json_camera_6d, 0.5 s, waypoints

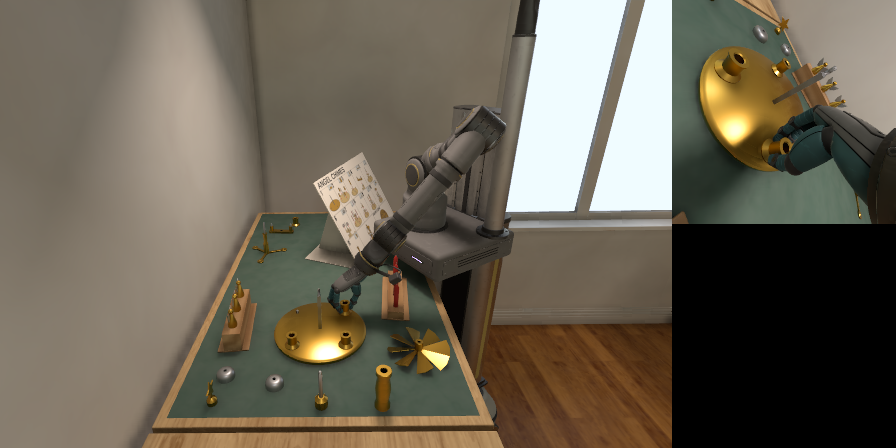R 22 208 974, -3 85 53, -97 11 -24, 14, tips 11 24 104, 20 51 105, 5 51 105. Base. Camera 1414, -1 -92 -40
{"arm": {"position": [0.022, 0.208, 0.974], "rotation": [0.259, 0.515, -0.817, -0.965, 0.111, -0.236], "gripper": 0.014, "thumb": [0.011, 0.024, 0.104], "index": [0.020, 0.051, 0.105], "middle": [0.005, 0.051, 0.105]}, "base": [0.000, 0.000, 0.000]}

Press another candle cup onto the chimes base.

{"arm": {"position": [0.022, 0.209, 0.974], "rotation": [0.255, 0.519, -0.816, -0.966, 0.112, -0.231], "gripper": 0.021, "thumb": [0.011, 0.021, 0.105], "index": [0.020, 0.055, 0.106], "middle": [0.005, 0.054, 0.105]}, "base": [0.000, 0.000, 0.001]}
